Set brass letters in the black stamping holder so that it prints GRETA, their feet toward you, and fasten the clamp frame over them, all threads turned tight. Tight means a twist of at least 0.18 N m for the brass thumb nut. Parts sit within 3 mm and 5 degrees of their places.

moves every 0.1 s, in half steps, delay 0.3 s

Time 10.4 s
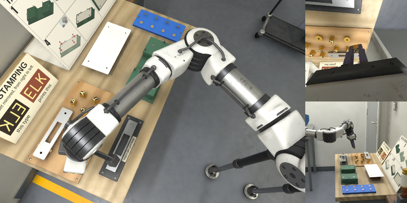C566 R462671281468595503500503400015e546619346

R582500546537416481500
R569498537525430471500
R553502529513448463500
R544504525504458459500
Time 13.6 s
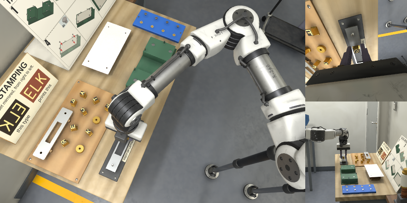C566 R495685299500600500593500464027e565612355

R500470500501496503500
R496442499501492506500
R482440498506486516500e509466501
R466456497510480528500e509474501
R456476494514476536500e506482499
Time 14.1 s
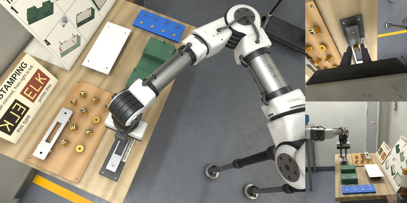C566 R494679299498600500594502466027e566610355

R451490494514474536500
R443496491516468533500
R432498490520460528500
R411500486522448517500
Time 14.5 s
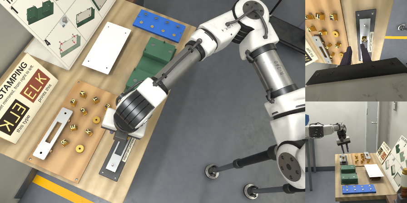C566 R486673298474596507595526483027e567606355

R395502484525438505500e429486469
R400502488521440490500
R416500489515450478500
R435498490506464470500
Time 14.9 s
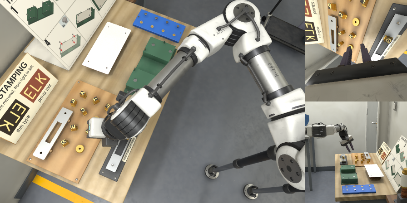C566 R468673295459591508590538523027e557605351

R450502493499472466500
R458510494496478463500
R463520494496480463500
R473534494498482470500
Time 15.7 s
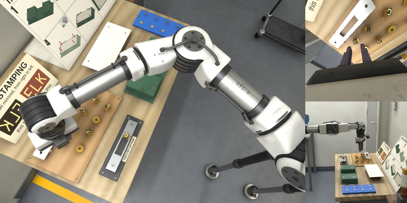C566 R447680291499600500578501562027e529610331

hold
R497514501500502500500
R496528502
R499536502500502500500
R499530502
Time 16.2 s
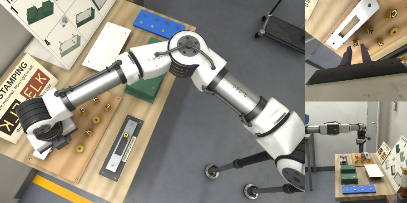C566 R447681292500600500577500563027e528611330

R500518500
hold
hold
R500500500500500500473
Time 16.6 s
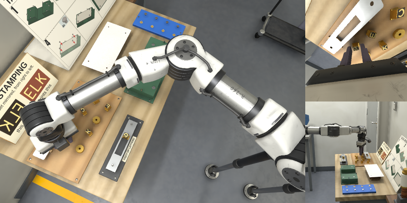C566 R447688292500600500578500562027e528615330

hold
hold
hold
hold
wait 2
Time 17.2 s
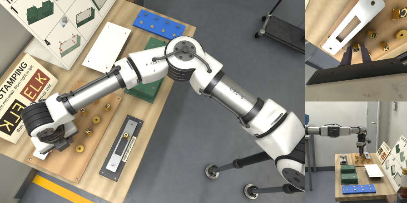C566 R447688292500600500578500562025e528615330

hold
R500466500
R503434499501502503500e510458507
R509420501501508513500
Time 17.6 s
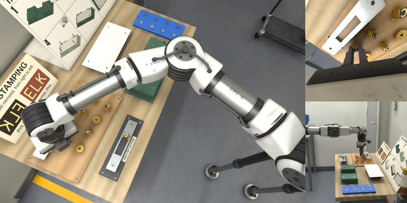C566 R447688292500600500578500562015e528615330

R517430500503516521500
R528452502502522530500
R538476501503522536500
R542490502501524537500
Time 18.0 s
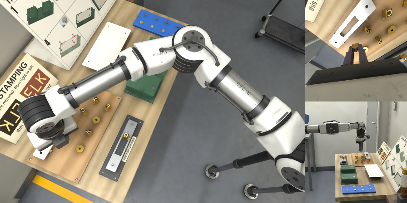C566 R448674292492600501582506557015e533606335

R549498499499528538500e571482545
R568500500490540529500e573486542
R589500500482552519500e574500540
R598500501478560504500e567508536
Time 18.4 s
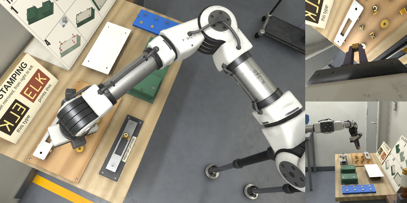C566 R457670292465594506586529542015e547602345

R597502503475560490500e552504523
R581502502477550477500
R563502499481538468500
R552506499485530461500
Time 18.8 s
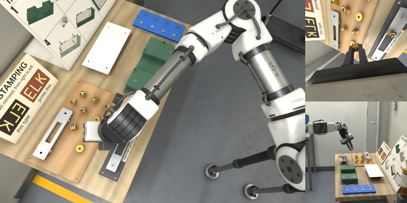C566 R477670293463592507593538500015e562602353

R546512500487526462500
R538530501489524466500
R527548503492520473500e483518496
R514550505496512485500e489518498
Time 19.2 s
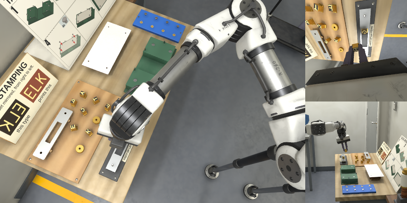C566 R488671293484599504596516476015e563602353

R506542506
R504524505
hold
R500500500
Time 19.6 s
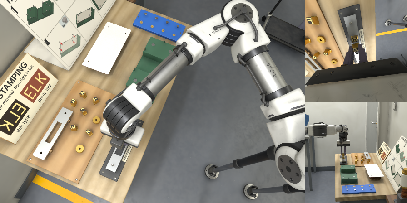C566 R493681294500600500593500464015e560607353

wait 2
R499502502
R499506502
R501508503
R502508501
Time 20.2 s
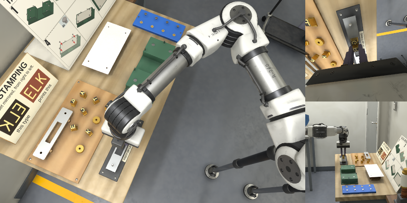C566 R493682295500600500593500464015e561608353

R502508501
R502508501
R499506502
hold
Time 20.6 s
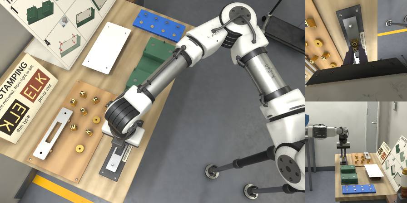C566 R493684295500600500593500464015e561609353

hold
hold
R500502500500502500512
hold
R500502500500500500500
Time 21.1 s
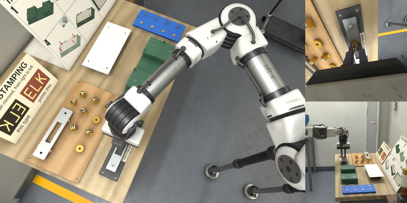C566 R493685295500600500593500464015e561609353

hold
hold
R500500500
hold
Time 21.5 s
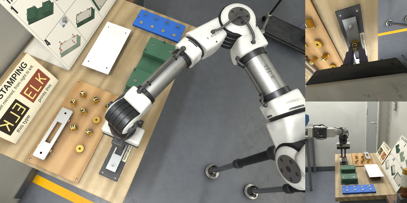C566 R493685295500600500593500463021e561609353

hold
R500472500502506501500
R497446501501514506495
R485442504502534516500e516464501
R470454509501554527500
R461472512501560534500
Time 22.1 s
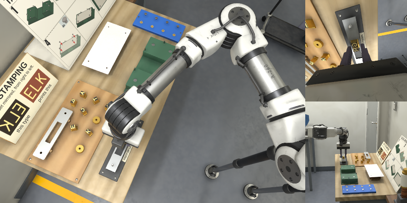C566 R493681295499600501592501461027e562607353

R458488513499562538500
R452498514490568539500
R448500513483578539500e506528506
R444500515474588531500e490536501
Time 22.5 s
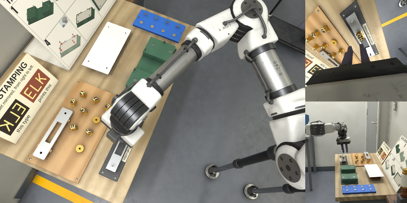C566 R487673297480598505569518430022e565603354

R441500516464596521500e481550499
R437500518457598517500e475558495
R439500519458598513500e466548489
R443502517460594499500e453538480
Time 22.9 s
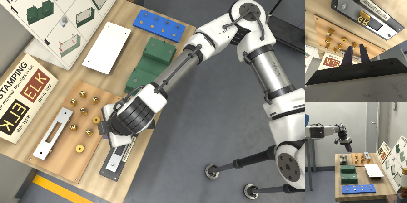C566 R475673300461591510512516402022e564612355

R444500515461588486500e441528473
R451500513468574476500e431512466
R459506511476562472500e434506462
R463512511480554469500e434506458
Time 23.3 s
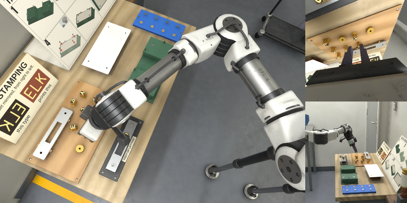C566 R462673303465593509444487418022e554620351

R467518509484550470500e434502455
R478534504491544474500
R486538503494536484500
R493524503497520493500
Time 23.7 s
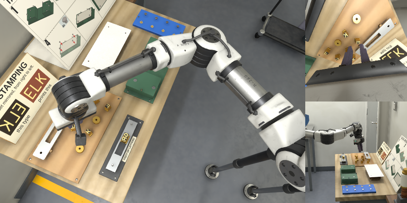C566 R453675306489599502412492454022e540621342

hold
hold
R500500500
R500502500
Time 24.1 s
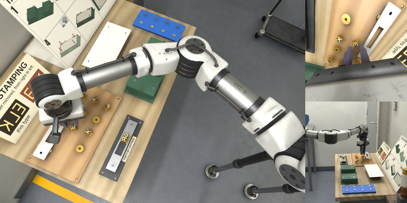C566 R451681306500600500403500474022e536624338

R502514501
R502528501
R502534501
R500530500
R500520500
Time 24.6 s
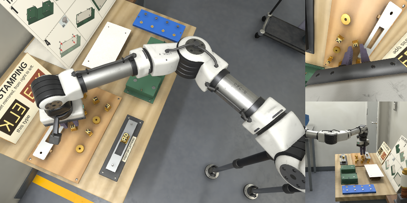C566 R451683306500600500403500474022e536626338

hold
hold
R500498500500500500478
hold
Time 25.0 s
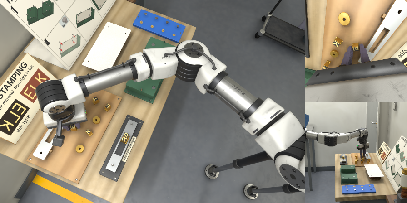C566 R451688306500600500403500474022e536628338

hold
hold
hold
hold
hold
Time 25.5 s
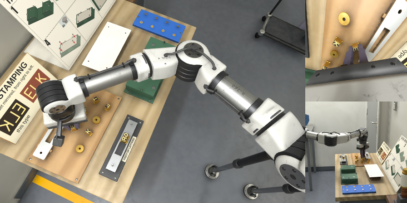C566 R451688306500600500403500474015e536628338

hold
R500470500
R501438498502496501500e499464504
R507422497503478509500e513454516
R514428493507460519500
R526450491511450527500
R533476486516446530500
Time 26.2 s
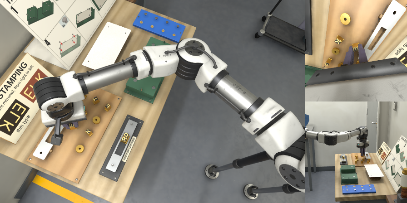C566 R451680306499600501404499471015e537622340

R537490484522442532500
R541496482526436530500
R548498479533422522500e561480531
R556500475539410510500e553466526
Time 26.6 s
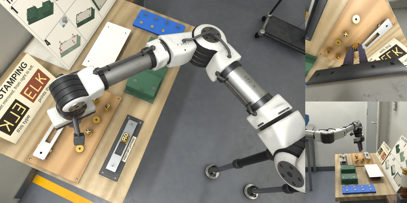C566 R457671304477597506423486437015e550620348

R559500473543402497500e540456515
R558502474541400489500e531456511
R558502474538400480500e519452503
R558498474533402472500e507448497
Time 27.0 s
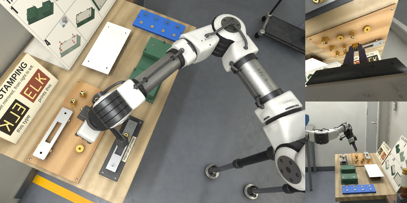C566 R468670299459591510475499403015e561614354

R554502476523412465500
R544500481514426461500
R541506482505434460500
R541514482501438462500
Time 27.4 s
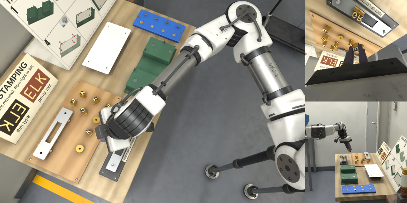C566 R479671294465593507539522411015e563607354

R532530488500444471500e478514493
R519546493500454478500e477516492
R509548501499472487500
R506540506
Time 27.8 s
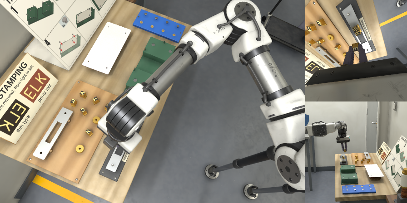C566 R489673290493600501585507448015e559606352

R504522505
R502508501
hold
hold
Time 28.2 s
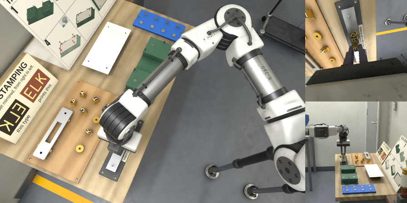C566 R492682291501600500593499464015e557610352

R501502503
R501506503
R501508503
R501510503
R501510503
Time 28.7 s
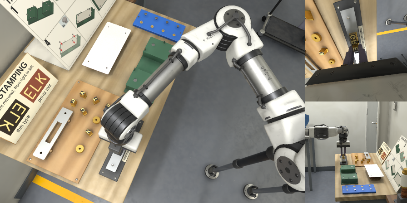C566 R492683291500600500593500464015e558610352

R502508501
R500504500
R500502500
hold
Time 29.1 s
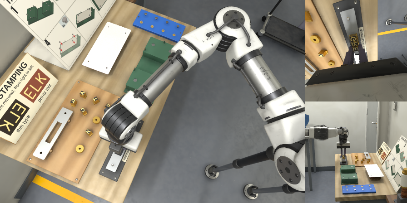C566 R492685291500600500593500464015e558611352

hold
R500502500500500500512
hold
hold
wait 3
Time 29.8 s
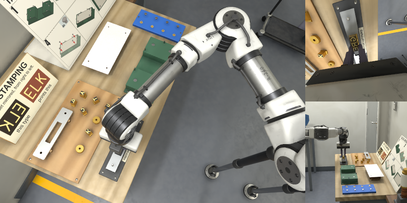C566 R492685292500600500593500464018e558611352

R500500500
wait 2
R500472500501498503500
R498444503501494506500
R492440516504486515500e528466509
R484456528509480526500e540468512
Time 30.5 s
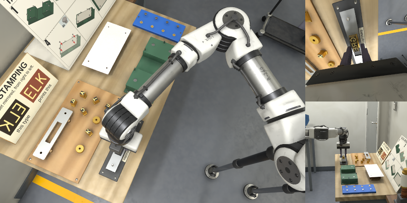C566 R492683291499600500593501464027e558610352

R478474536514476533500e548482515
R476490539515476534500e549492514
R471496546519472532500
R466498554525464527500
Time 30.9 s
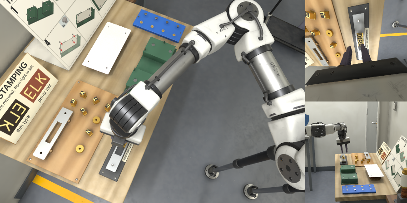C566 R489674297482598505596518477027e566605355

R456498572529452515500
R449500584530444498500
R450500582523446484500e486478493
R457500567514454476500e469482489
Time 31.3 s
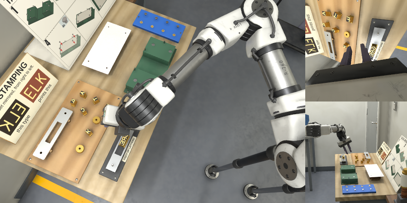C566 R481673308462592513592537508027e573604357

R469502554504464469500e460492488
R476504542495474465500e448506484
R478510536490478464500e446512483
R480520530489480466500
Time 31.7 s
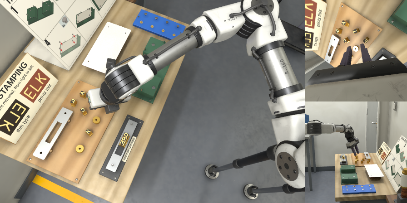C566 R472673322470595512589523541027e570601355

R485534522491482474500
R492542512492484483500
R499530504497490491500
hold
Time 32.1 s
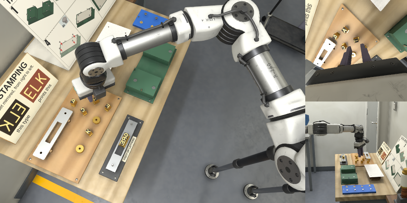C566 R467677329496600502583502555027e557605351

hold
hold
R499514502
R497526501500502500500
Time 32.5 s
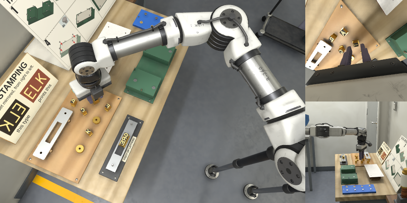C566 R467681330500600500581500559027e555608350

R498532499
R500528500e500508500
R502518501
R500506500
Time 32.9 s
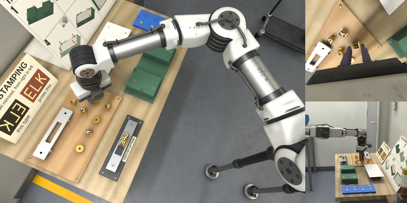C566 R467686330500600500581500558027e554611350

hold
R500500500500500500473
hold
hold
hold
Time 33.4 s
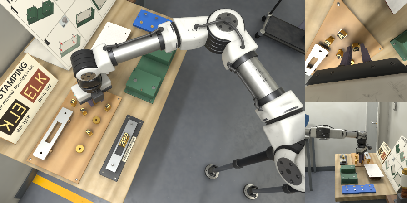C566 R467688330500600500581500558027e554611350

hold
hold
hold
hold
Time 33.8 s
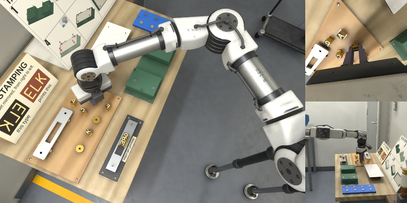C566 R467688330500600500581500558015e554611350

R500466500
R500434500501502503500
R503420492505508511500e527452506
R508430481508516520500e539448510
R513454473512520529500e553456514
R518478466511520534500e555470515
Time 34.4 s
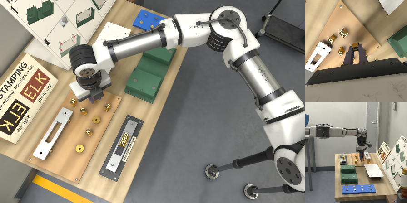C566 R467679330498600501582501557015e557605351

R521492459509522537500e553480514
R524496451503526538500e545490511
R534500431492538530500e530500508
R543500415479550520500e514504505
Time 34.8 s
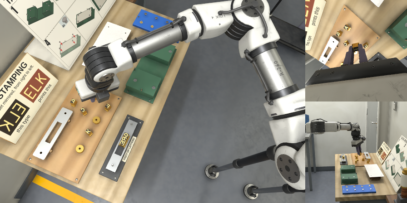C566 R470671324477597510588516545015e567598354

R547500406472556510500
R547500406468556500500
R538502422471548483500
R530502441475536469500
